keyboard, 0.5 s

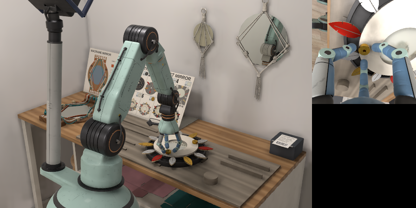R 43 874 1588, 0 100 0, 77 0 64, 38, tips 0 -27 147, 24 13 147, -23 13 147. Base. Camera 950, -1 38 92, 100 2 0

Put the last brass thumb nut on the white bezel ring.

> r30
